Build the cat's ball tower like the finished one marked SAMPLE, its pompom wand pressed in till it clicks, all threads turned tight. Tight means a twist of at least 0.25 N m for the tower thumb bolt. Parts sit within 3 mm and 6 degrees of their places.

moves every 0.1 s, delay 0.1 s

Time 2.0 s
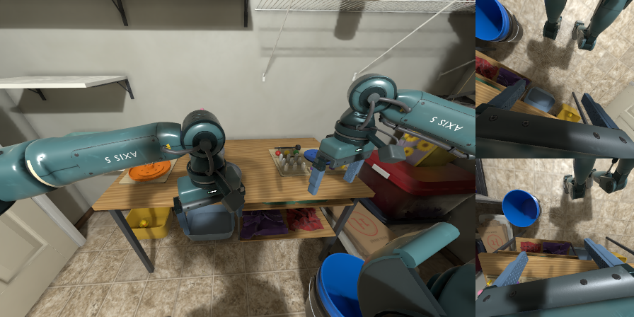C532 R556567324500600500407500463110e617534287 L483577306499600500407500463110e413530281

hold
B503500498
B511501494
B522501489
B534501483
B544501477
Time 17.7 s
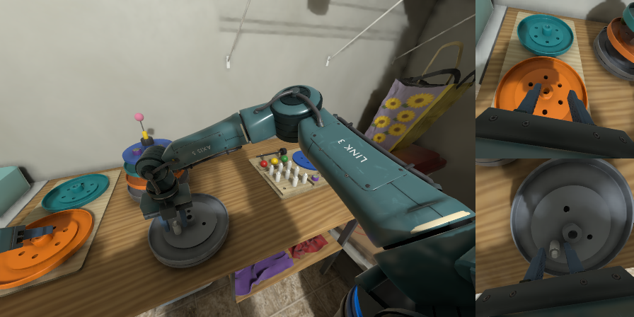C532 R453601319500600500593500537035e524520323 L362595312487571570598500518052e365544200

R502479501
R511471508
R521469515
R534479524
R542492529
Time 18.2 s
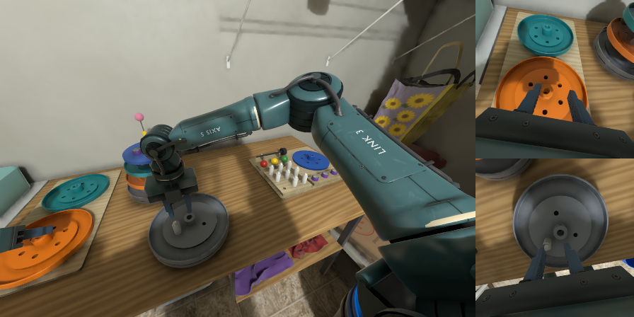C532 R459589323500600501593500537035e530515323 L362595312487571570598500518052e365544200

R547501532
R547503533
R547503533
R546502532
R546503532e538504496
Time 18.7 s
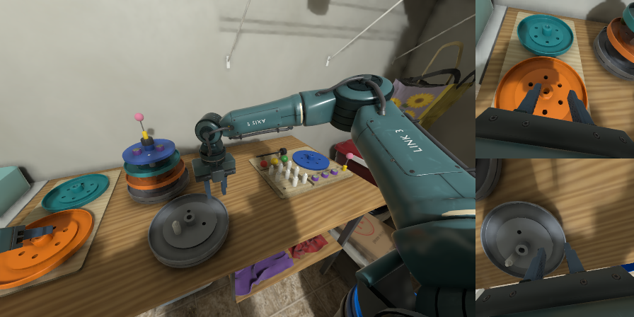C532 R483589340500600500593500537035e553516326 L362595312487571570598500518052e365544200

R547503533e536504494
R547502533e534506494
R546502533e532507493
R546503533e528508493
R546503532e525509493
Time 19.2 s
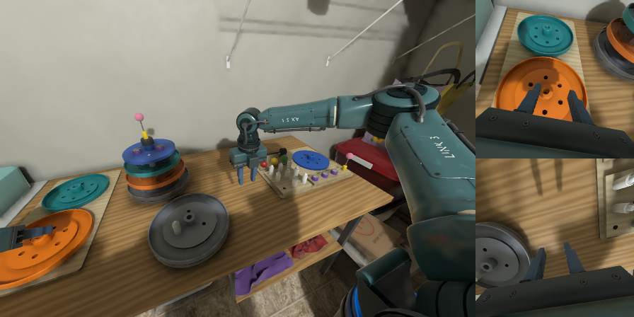C532 R507590357500600500593500537035e572519323 L362595312487571570598500518052e365544200

R547502532e522508493
R546503533e518508494
R545503532e514507495
R543505530
R533508523
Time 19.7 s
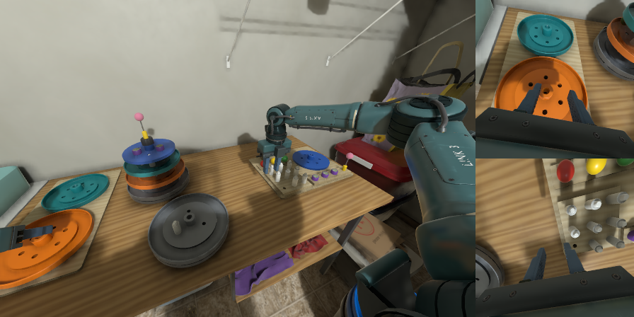C532 R532592373500600500593500537035e582523320 L362595312487571570598500518052e365544200

R521511515
R510507508
hold
hold
R499500500
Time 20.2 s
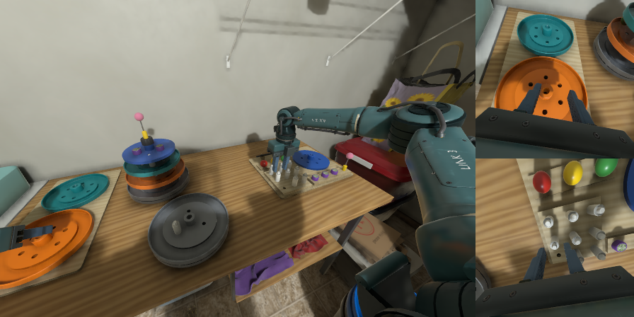C532 R540595379500600500593500537035e584526320 L362595312487571570598500518052e365544200

hold
hold
hold
R500508499
R500517500
R500520500
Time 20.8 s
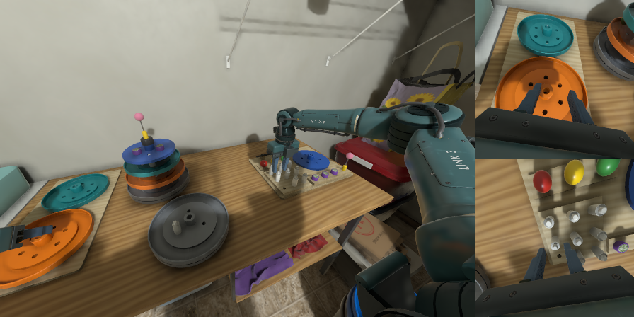C532 R540597379500600500593500537035e584527320 L362595312487571570598500518052e365544200

R500516500
R500509500
hold
hold
hold
R500500500500500501478
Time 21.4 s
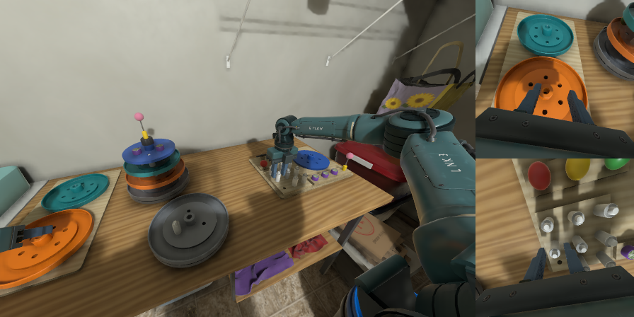C532 R540603379500600500593500537035e583529320 L362595312487571570598500518052e365544200

hold
hold
hold
hold
hold
R498495499
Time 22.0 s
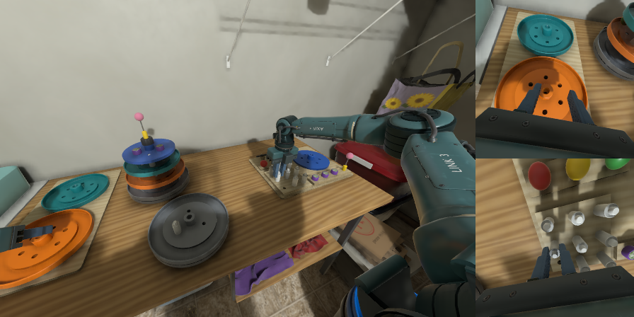C532 R540603379500600500593500537018e584530320 L362595312487571570598500518052e365544200

R496486498
R485481493
R469484485500500500500
R458491479e484487505
R453495476e480489507
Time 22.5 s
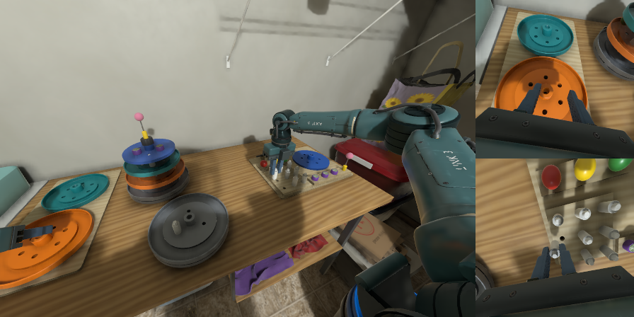C532 R535597377499600500593500537018e583527320 L362595312487571570598500518052e365544200

R453496476e479492507
R453498476e476495508
R453498477e473494508
R451497476
R452497476
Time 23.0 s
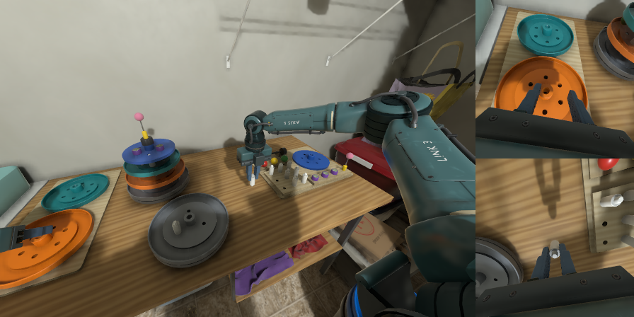C532 R509595364500600501593500537018e571522324 L362595312487571570598500518052e365544200

R452497476
R453497477
R453497477
R452497476499500500500
R452497476e458496498
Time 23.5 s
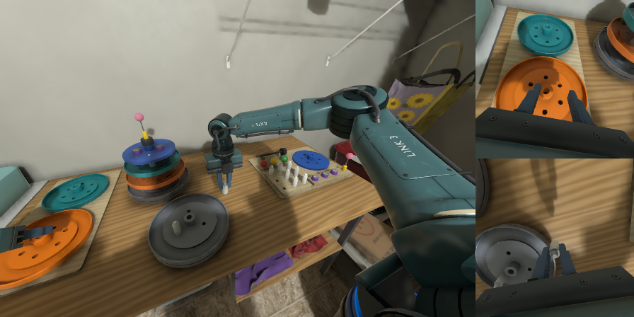C532 R484593351500600501593500537018e553521327 L362595312487571570598500518052e365544200

R452498476
R454499478
R461502481
R473507486
R485507492
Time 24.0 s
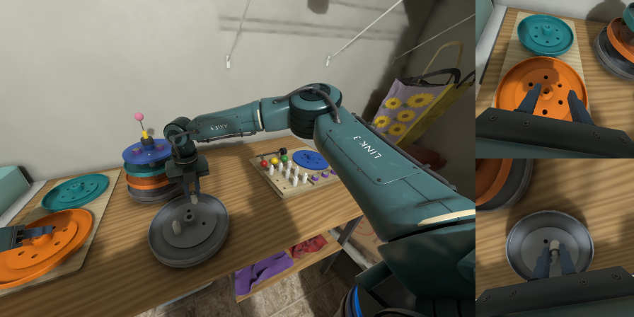C532 R460593340500600500593500537018e532520325 L362595312487571570598500518052e365544200

R494504498
hold
R500500500
hold
hold
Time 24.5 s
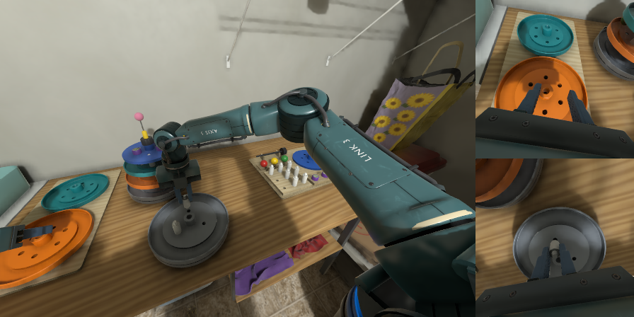C532 R456594338500600500593500537018e528521324 L362595312487571570598500518052e365544200

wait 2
R500506500
R500512500
R500513500
R500509501
R501507500
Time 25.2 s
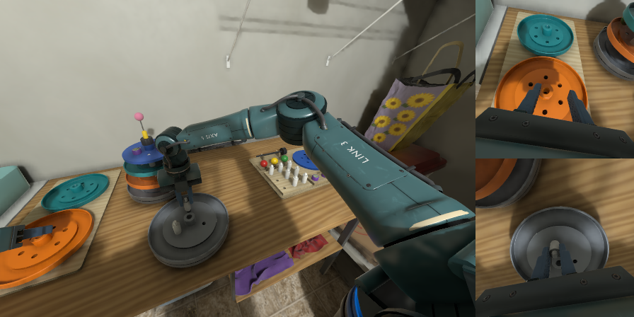C532 R456598338500600500593500537018e528523325 L362595312487571570598500518052e365544200

R500507500
R500505500
hold
hold
R500501500500500500517
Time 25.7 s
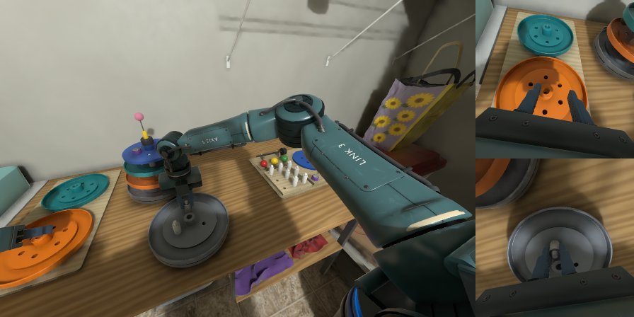C532 R456601338500600500593500537018e527524325 L362595312487571570598500518052e365544200

hold
hold
hold
R500499500
hold
R500494500
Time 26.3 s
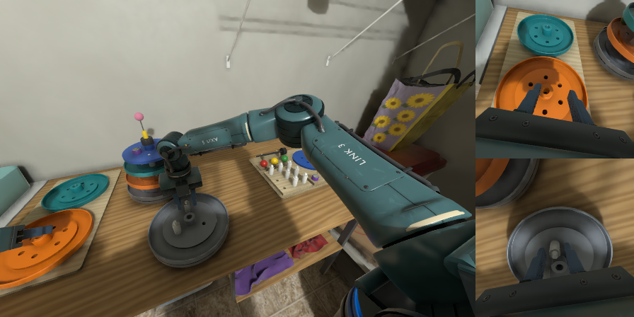C532 R456601338500600500593500537035e527525325 L362595312487571570598500518052e365544200

R500484500
R506474504
R517468511
R529473520
R540487527
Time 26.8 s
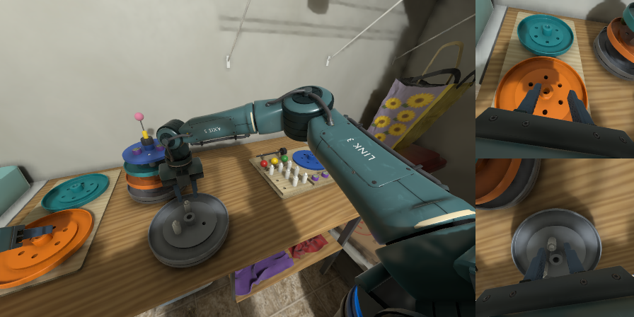C532 R459591340500600500593500537035e531520325 L362595312487571570598500518052e365544200

R546499530
R548503532e538501503
R548503532e536501501
R548502533
R547503532
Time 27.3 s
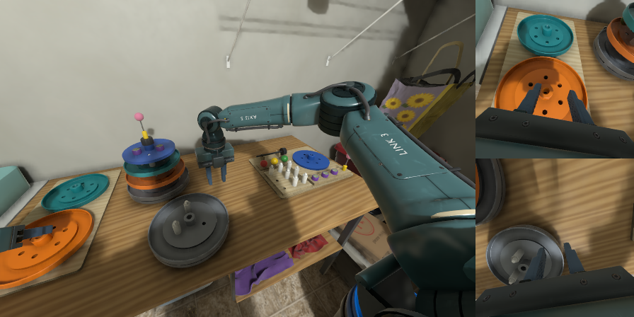C532 R482589355500600500593500537035e550519327 L362595312487571570598500518052e365544200

R547503532
R547503532
R548503533
R548503532
R548503532501500500500
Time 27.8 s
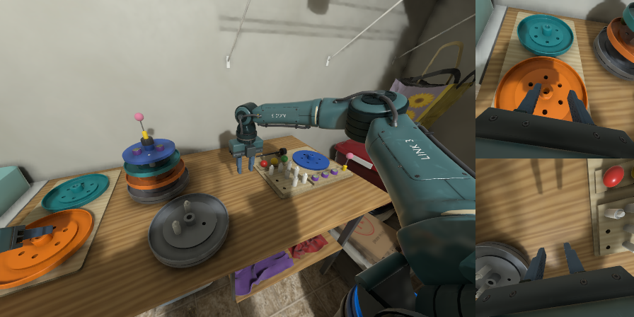C532 R507590372500600500593500537035e565523326 L362595312487571570598500518052e365544200

R548503532e514505497
R547504532
R539507527
R528511519
R516510511
